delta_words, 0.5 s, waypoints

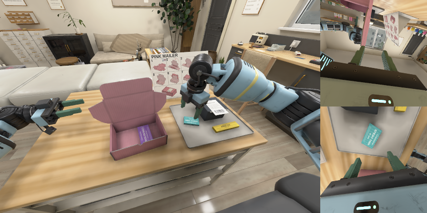R 137 339 367, 1 100 7, 54 5 -84, 76. L -331 280 332, 94 1 34, -34 1 94, 50. Base. Head -14 41. Camera 456, 0 65 76, 100 0 0

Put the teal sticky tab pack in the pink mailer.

R right 37 down 10 away 29 tipnear 4 cw 42 tipleft 3 L right 0 B500500500 E501500
